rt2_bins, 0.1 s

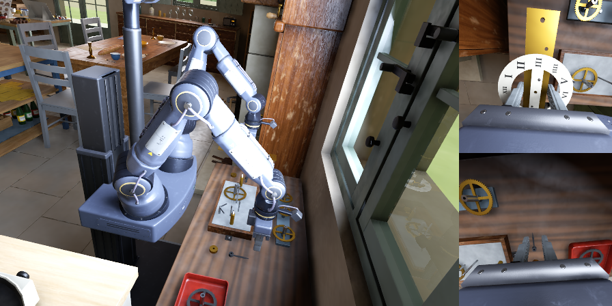R 456 -208 94, 0 0 -100, 1 -100 0, 25. L 359 248 151, 0 0 -100, 0 -100 0, 48. Base. Camera 404 -833 750, -10 86 -50, 98 18 12

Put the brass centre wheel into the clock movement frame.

0 138 143 128 128 128 128 197 128 128 128 128 128 128 167 128 128 128
